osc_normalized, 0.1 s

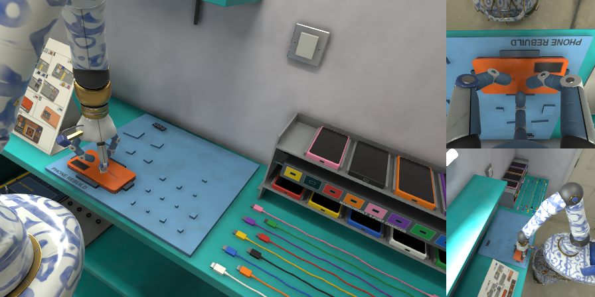R 391 109 848, 0 0 -100, 51 86 0, 26, tips 0 -26 133, 16 9 129, -16 9 129. Base. Camera -34 -390 1375, 76 30 -57, 47 -87 17

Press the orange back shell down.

[0.005, 0.001, 0.000, 0.000, 0.000, 0.000, 0.55, 0.000, 0.015, 0.001, 0.000, 0.000, 0.000, 0.000, 0.000, 0.000, 0.000, 0.000, 0.000]
